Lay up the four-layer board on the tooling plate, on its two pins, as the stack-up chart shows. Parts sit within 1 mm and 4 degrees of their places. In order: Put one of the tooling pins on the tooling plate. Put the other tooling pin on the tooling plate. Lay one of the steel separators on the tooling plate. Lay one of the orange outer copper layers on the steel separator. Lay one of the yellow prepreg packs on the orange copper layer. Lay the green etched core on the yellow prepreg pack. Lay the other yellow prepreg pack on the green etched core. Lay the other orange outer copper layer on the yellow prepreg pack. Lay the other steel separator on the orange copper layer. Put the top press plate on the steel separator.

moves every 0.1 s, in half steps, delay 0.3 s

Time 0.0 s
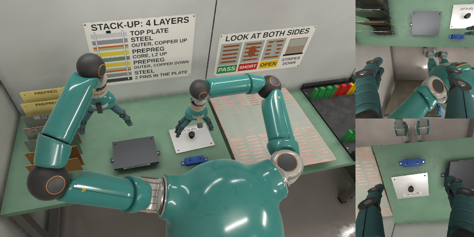C548 R525725436501600500402500481126t500425646i512574647m488574647e595679455 L448670395501600501598499519126t500575645i512426647m488426647e428649333

hold
R500494500 L501494498
R500478500502500501500e496500501 L501480496502500501500e494486500
R501460498e495490496 L501464496e490470497
R499450497502500501500e495474490 L501450496502500501500e494456498
R501444498e495466488 L501444496502500501500e501450498
R501448498502500501500e498464485 L501450496e497454497
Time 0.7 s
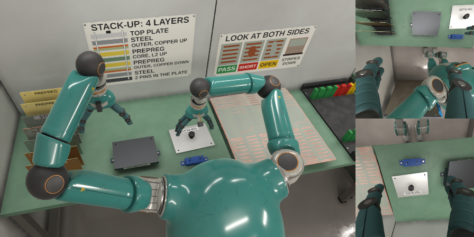C548 R525721436500600501402500481126t500425646i512574647m488574647e595679455 L448667394500600502598500519126t500575645i512426647m488426647e428648333

R500454500e502462482 L499456496e498454493
R500460500e504460480 L499458497e504450489
R501462498e503462478 L500462500e509446484
R500464500e503468476 L501464503e514444483
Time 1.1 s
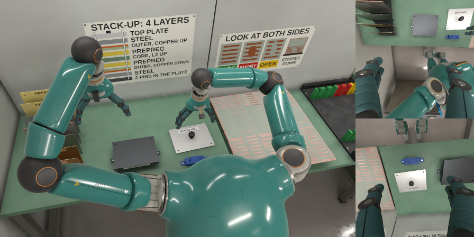C548 R525709435500600502402500481126t500425646i512574647m488574647e594672453 L448655393500600503598500519126t500575645i512426647m488426647e427638332

R499470502e505474472 L499470504e517442485
R499488502496500499500e505484470 L497484510498500499500e519442485
R499504504e501504484 L498500512496500499500e513466498
R499510504496500499500 L499506510
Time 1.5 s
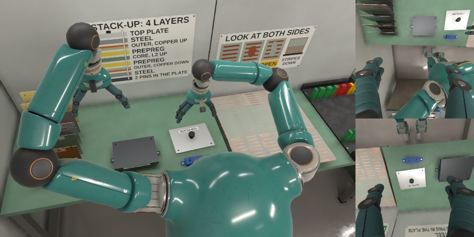C548 R525700435500600502402500481126t500425646i512574647m488574647e595664448 L448646393500600503598500519126t500575645i512426647m488426647e429626329

hold
hold
hold
hold
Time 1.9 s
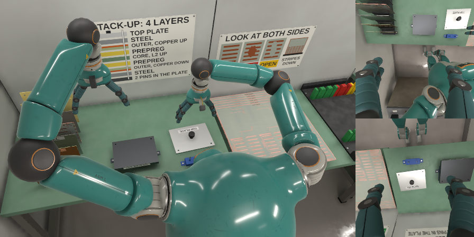C548 R525702436501600498402501481126t500425646i512574647m488574647e596664444 L448647395500600500598500519126t500575645i512426647m488426647e432618329

B503504498
B507512495
B512520493
B516526491
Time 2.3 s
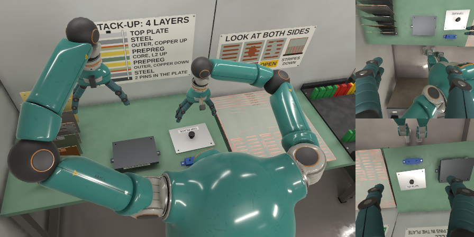C548 R525701436501600499402501481126t500425646i512574647m488574647e595663444 L448646395500600501598500519126t500575645i512426647m488426647e432618328

B518530489
B519531488
B518528489
B514523491
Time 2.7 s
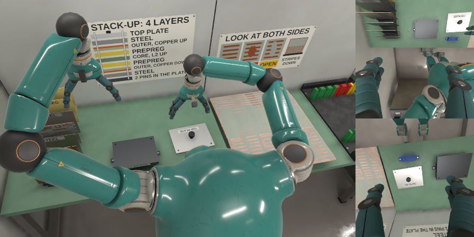C548 R517701440501600499401501484126t500425646i512574647m488574647e589663446 L439646401500600501599500516126t500575645i512426647m488426647e423618334

B510517493
B506509496
hold
hold
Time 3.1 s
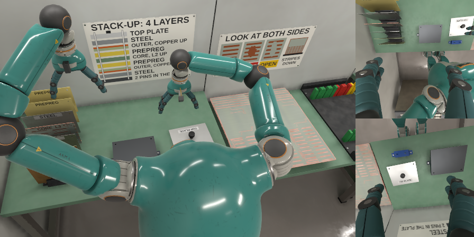C548 R507701446501600499401501487126t500425646i512574647m488574647e579663450 L427646410501600500599499513126t500575645i512426647m488426647e409618343

hold
hold
L496502501
hold
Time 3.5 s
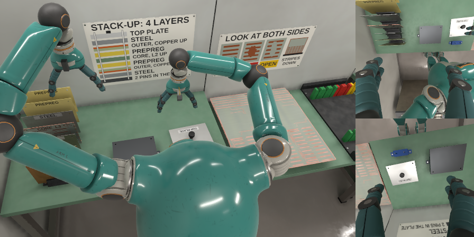C548 R507701446501600499401501487126t500425646i512574647m488574647e577663451 L427646411500600501599500513126t500575645i512426647m488426647e407618345

hold
hold
R520502504500492500500e523490499 L500500500t500492500i500509500m500509500
R541504509500484500500e552478495 Lt500488500i500512500m500512500
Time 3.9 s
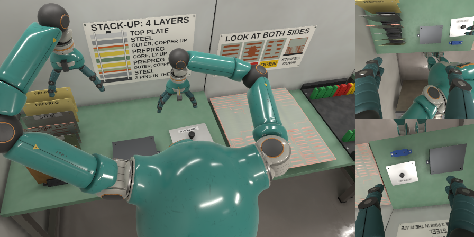C548 R506701446501600499401501487126t500425646i512574647m488574647e577663451 L427646411500600501599500513126t500575645i512426647m488426647e407618345

R573506515500474500500e583472490 Lt500489500i500511500m500511500
R601508519500464500500e605488485 Lt500491500i500511500m500511500
R617512522500458500500e616510478 Lt500493500i500511500m500511500
R618512525500454500500e615518469 Lt500494500i500511500m500511500
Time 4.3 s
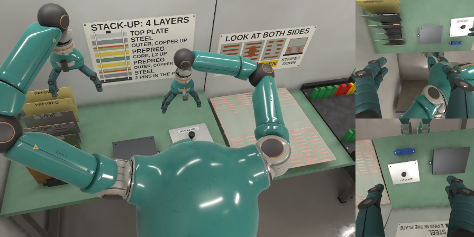C548 R513701448501600500402501479126t500425646i512574647m488574647e582661450 L427646411500600501599499513113t500566646i512436647m488436647e407618345

R620512525500454500500 Lt500494500i500511500m500511500
R621514523500454500500 Lt500494500i500511500m500511500
R621512523500454500500 Lt500493500i500511500m500511500
R621512523501454498500 Lt500492500i500511500m500511500
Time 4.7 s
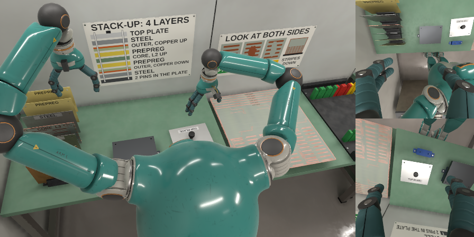C548 R538704453500600500414500449126t500425646i512574647m488574647e607661445 L427646411500600501599499513092t500557646i512449647m488449647e407618345

R620512525503454499500 Lt500491500i500512500m500512500
R620512525503454499500e579492422 Lt500491500i500512500m500512500
R616512524501456498500 Lt500491500i500512500m500512500
R607510521500460500500 Lt500491500i500513500m500513500
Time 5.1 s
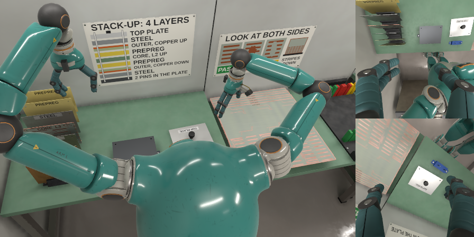C548 R565707457500600500436500423126t500425646i512574647m488574647e630665433 L427646411501600501599499513070t500549646i512462647m488462647e407618345

R581508517500468500500 Lt500489500i500513500m500513500
R553506510501478498500 Lt500488499i500506499m500506499
R525502506 Lt500487499i500506499m500506499
R508500502 Lt500487500
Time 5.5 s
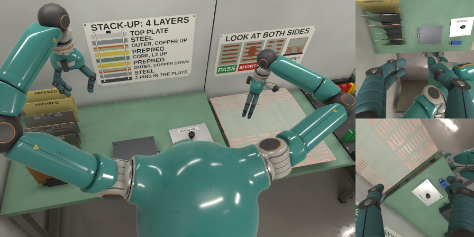C548 R589709462499600500463500407126t500425646i512574647m488574647e645663416 L427646411500600501599499513045t500538646i512476647m488476647e407618345

Lt500494500i500501500m500501500
Lt500494498i500506499m500506499
Lt500496500i500501501m500501501
Lt500492498i500504499m500504499
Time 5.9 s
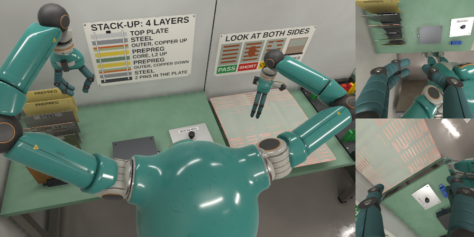C548 R594710463500600500469500405126t500425646i512574647m488574647e647662412 L427646411500600501599500513022t500522646i512483646m488483646e407618345

Lt500499501i500498501m500498501
Lt500500501
L501498498500498500500
L499498497503494499500i500499500m500499500
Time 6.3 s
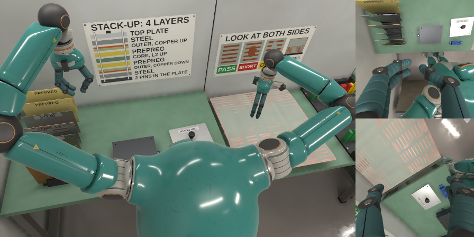C548 R594710463500600500469500405126t500425646i512574647m488574647e647662412 L427646411500600501599500513013t500516644i512486646m488486646e407618345

L497496495504490499500
L497494495504488499500
L498494493505484497500
L498492493507480498500
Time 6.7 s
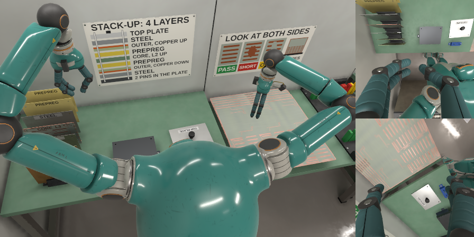C548 R594710463500600500469500405126t500425646i512574647m488574647e647662412 L427646410501600502599499516016t500517646i512484647m488484647e407619345

L497492491507478498500
L497492491508476496500
L497490489510474495500
L497488489511472493500
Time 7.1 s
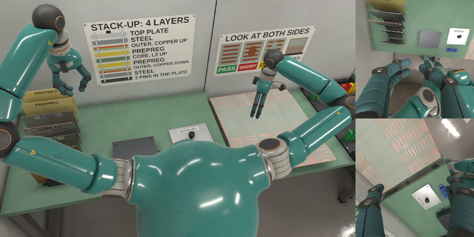C548 R594710463500600500469500405126t500425646i512574647m488574647e647662412 L426644409501600507596497529017t500517646i512484647m488484647e405620342

L497490489511468493500e483520488
L497490489509466490500
R500500500500498500500 L497488489510464488500
L500488487512462489500
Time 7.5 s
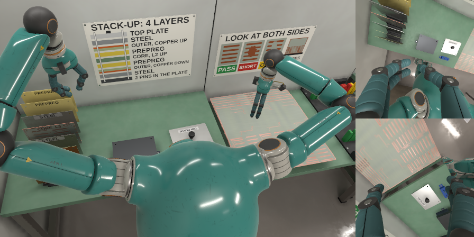C548 R594710463500600500469500405126t500425646i512574647m488574647e647662412 L426642407504599515587489547017t500517646i512484647m488484647e403623338

L502490488512462487500e480526490
L504490489511462485500e478528495
L503488490510460482500e480528498
L505488491510458480500e481528500
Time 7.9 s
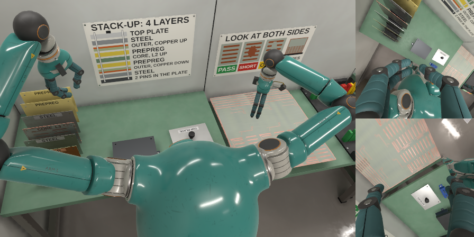C548 R594710463500600500470500405126t500425646i512574647m488574647e647662412 L425639404507597524570478568017t500517646i512484647m488484647e399628335

L507488492511458478500e481528500
L509488492509458478500e482526505
L511486491508458475500e482524509
L514486494508458473500e483524514
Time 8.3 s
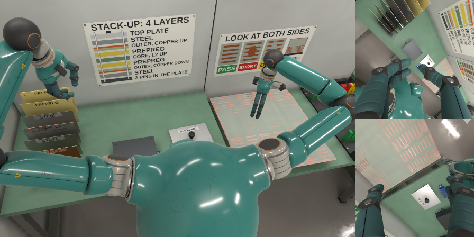C548 R594710463500600500470500405126t500425646i512574647m488574647e647662412 L426637402512593535542463583017t500517646i512484647m488484647e395634335

L518486495508458473500e484522516
L521486494507460471500e485518520
L523482493507460471500e486516523
L525480493505460470500e489510528
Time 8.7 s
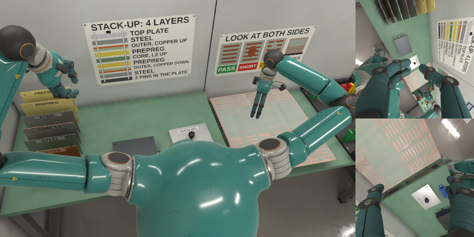C548 R594710463500600500470500405126t500425646i512574647m488574647e647662412 L429633401516587546506453588017t500517646i512484647m488484647e391640337

L529482494504462468500e490508531
L533488515506476475500e492506546
L541510555504504495500e494500573
L541534588500536519500e498496585
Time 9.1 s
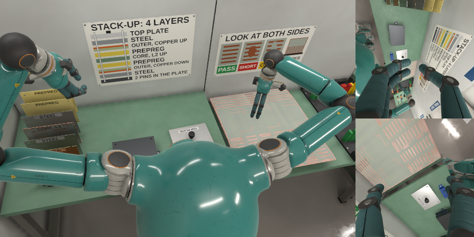C548 R594710463500600500470500405126t500425646i512574647m488574647e647662412 L435629400520581555469452582017t500517646i512484647m488484647e388643342

L540552599499558535500e500500580
L538564594498564539500e504502575
L541570584501566538500e508504569
L543576576503568537500e512506569
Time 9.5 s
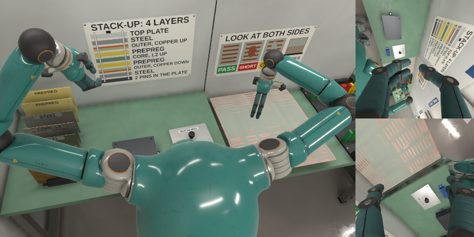C548 R594710463500600500470500405126t500425646i512574647m488574647e647662412 L443633413524581554480450584017t500517646i512484647m488484647e387643356

L547580571501568536500e513510571
L549580564502570534500e518508569
L550584554502570534500e519510565
L551588545502570532500e521508559
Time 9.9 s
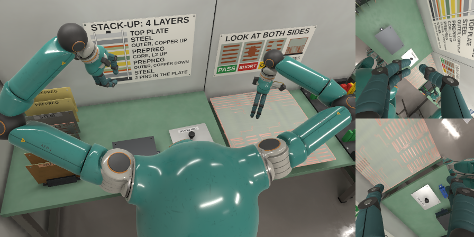C548 R594710463500600500470500405126t500425646i512574647m488574647e647662412 L453650431524588542538452579017t500517646i512484647m488484647e389644373

L551588537503572530500e524510558
L552586529502572528500e524512556
L550586522500570525500e527512553
L548586515501568523500e528514551
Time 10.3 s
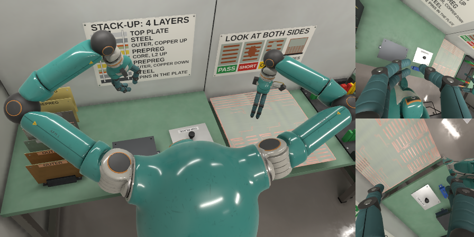C548 R594710463500600500470500405126t500425646i512574647m488574647e647662412 L464669442520593531583467546017t500517646i512484647m488484647e393646388

L544582507501568523500e527514546
L541582502500566521500e528514544
L538574499500564519500e530510539
L535574494499562516500e530514537
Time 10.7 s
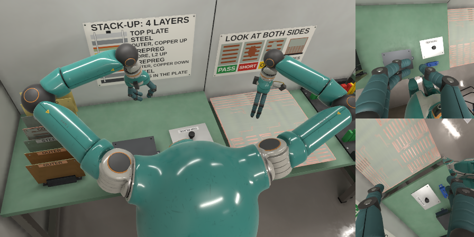C548 R594710463500600500470500405126t500425646i512574647m488574647e647662412 L475688446516596522599485496017t500517646i512484647m488484647e399648400

L533568489499560516500e529512534
L529566486498556514500e528512532
L527562488498554512500e526512529
L523552486499550510500e524510524
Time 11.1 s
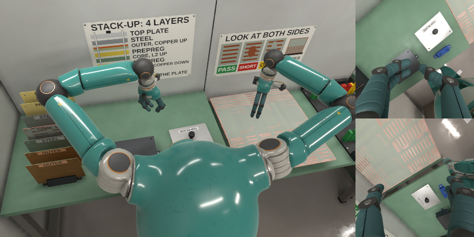C548 R594709463500600500470500405126t500425646i512574647m488574647e647662412 L483704445510598515587498450017t500517646i512484647m488484647e406651409

L520548483499546510500e523510522
L516546484497542510500e521510519
L513540485498536508500e520508517
L511536487498532506500e517508514
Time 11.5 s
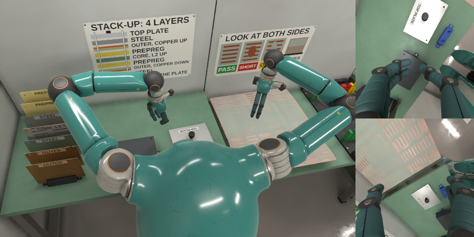C548 R594710463500600500470500405126t500425646i512574647m488574647e647662412 L488718442506599511560505420017t500517646i512484647m488484647e412654416

L511530487498528506500e515508513
L508524488499524504500e513506511
L506520489497520503500e510504507
L504514493499514504500
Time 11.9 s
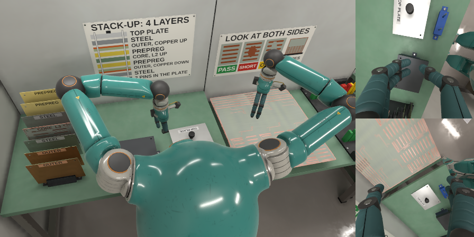C548 R594710463500600500470500405126t500425646i512574647m488574647e647662412 L491726438503600508536506407017t500517646i512484647m488484647e417656420

L503508497499508502500
hold
L500502500500502500500
hold
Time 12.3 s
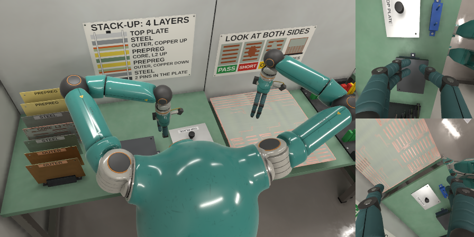C548 R594709463500600500470500405126t500425646i512574647m488574647e647662412 L492730436501600507523506403017t500517646i512484647m488484647e419657422

hold
L520510496
L547524492
L573540489
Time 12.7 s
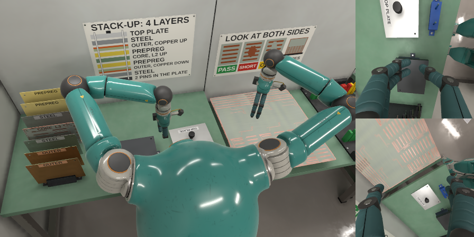C548 R594710463500600500470500405126t500425646i512574647m488574647e647662412 L492731436501600507521506403017t500517646i512484647m488484647e419657422

L592550487
L602552484e604534541
L602552484e607534534
L600552483e604538524
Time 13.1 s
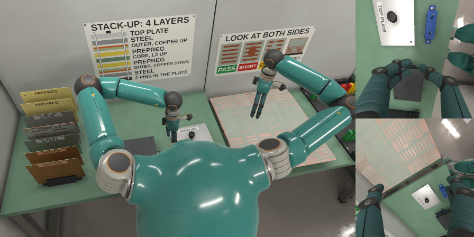C548 R594710463500600500470500405126t500425646i512574647m488574647e647662412 L504737434501600506521506403017t500517646i512484647m488484647e428661428

L593552483e596542514
L568546490e572534506
L542538494
L520524496
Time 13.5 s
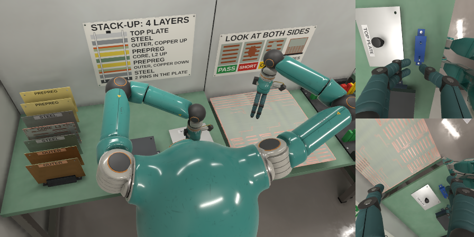C548 R594710463500600500470500405126t500425646i512574647m488574647e647662412 L526749430500600506522506403017t500517646i512484647m488484647e452669435

hold
hold
hold
hold
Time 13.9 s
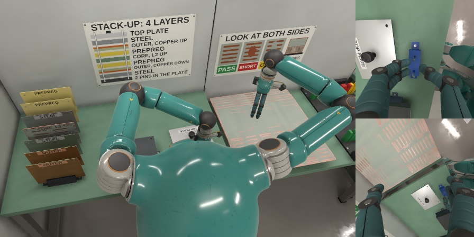C548 R594710463500600500470500405126t500425646i512574647m488574647e647662412 L535756429501600506522506403017t500517646i512484647m488484647e464675436

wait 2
L497514503
L496528505
L496534505
L499534504
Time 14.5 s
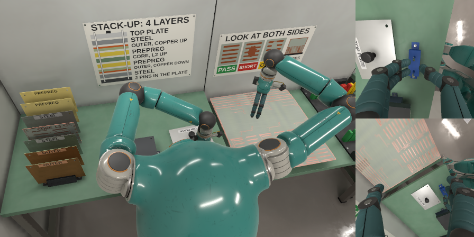C548 R594710463500600500470500405126t500425646i512574647m488574647e647662412 L535756429501600506522506403017t500517646i512484647m488484647e463675436

L499530502
L499524502
L498514499
hold
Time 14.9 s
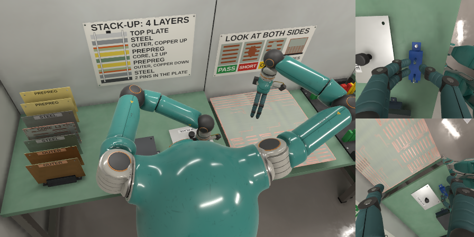C548 R594710463500600500470500405126t500425646i512574647m488574647e647662412 L534762430501600506522506403017t500517646i512484647m488484647e464679436

hold
hold
Lt500494500i500505500m500505500
L501500503
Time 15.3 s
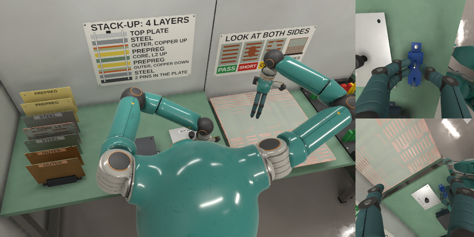C548 R594710463500600500470500405126t500425646i512574647m488574647e647662412 L534766430501600506522506403017t500517646i512484647m488484647e464681435

Lt500494500i500505500m500505500
Lt500494500i500505500m500505500
Lt500494500i500505500m500505500
Lt500495500i500505500m500505500
Lt500499499i500501499m500501499
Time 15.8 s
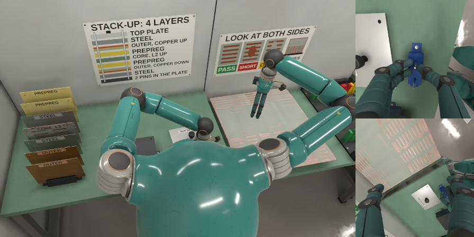C548 R594710463500600500470500405126t500425646i512574647m488574647e647662412 L534766430501600506522506403006t500511646i512489647m488489647e464681435

Lt500496498i500504498m500502499
L500492500t500494497i500505497m500502498
L500480500i500505498
L498472499m500502499
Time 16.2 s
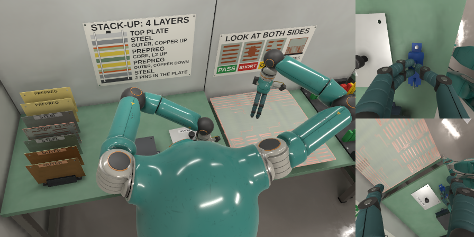C548 R594710463500600500470500405126t500425646i512574647m488574647e647662412 L534766430501600506522506403000t500508646i512491647m488493646e464681435

L496468499t500496498i500506498
L487460502
L471450506
L445454508
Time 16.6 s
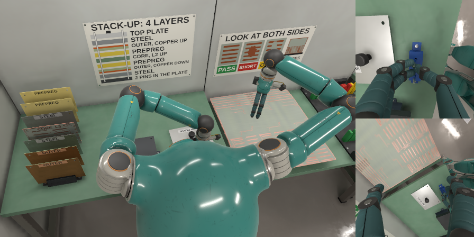C548 R594710463500600500470500405126t500425646i512574647m488574647e647662412 L534761430501600506522506403000t500506645i512491647m488495645e463679436

L415472511
L393490513
L383500513
L382502515
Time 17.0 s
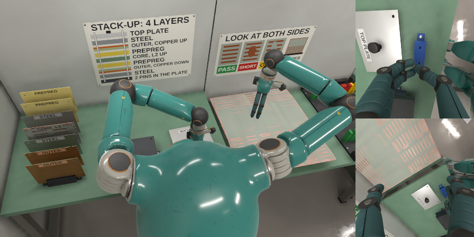C548 R594710463500600500470500405126t500425646i512574647m488574647e647662412 L525752432501600507522506403000t500506645i512491647m488495645e455672436

L383502513
L382502515e397482442
L380504515e403480436
L382502515e409482429
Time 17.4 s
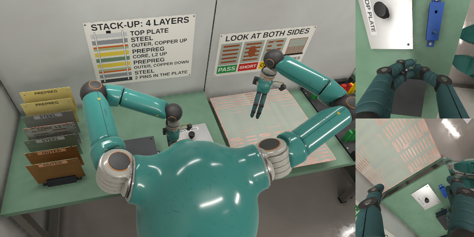C548 R594710463500600500470500405126t500425646i512574647m488574647e647662412 L499751435502600507522506403000t500506645i512491647m488495645e431669430

L383504513e416486426
L383500513e428484423
L383502513e437486421
L384502516e446488424
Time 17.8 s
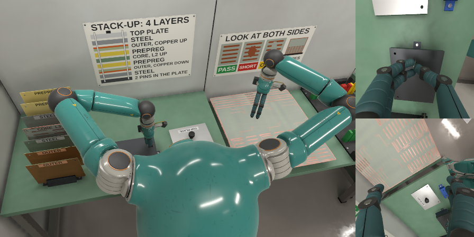C548 R594710463500600500470500405126t500425646i512574647m488574647e647662412 L473752438501600507522506403000t500506645i512491647m488495645e409666416

L384502516497498501500e457488430
L402502511
L430500509
L459502504
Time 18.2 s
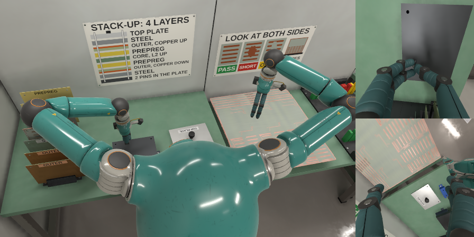C548 R594710463500600500470500405126t500425646i512574647m488574647e647662412 L447752442501600507522506403000t500506645i512491647m488495645e394662398

L482500503
hold
hold
hold
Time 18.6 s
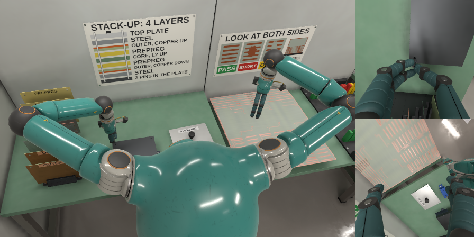C548 R594710463500600500470500405126t500425646i512574647m488574647e647662412 L433752443501600506522506403000t500506645i512491647m488495645e389662389

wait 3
L500502500504500499500
L500508500509500499500
L501512498509502497500
L503512499508502496500
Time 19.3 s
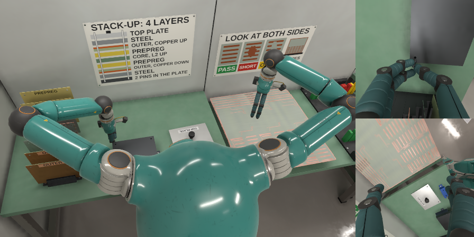C548 R594710463500600500470500405126t500425646i512574647m488574647e647662412 L433752444501600506522506403000t500506645i512491647m488495645e389662389

L503510499507500498500
L501510498
L500510500
L499512502
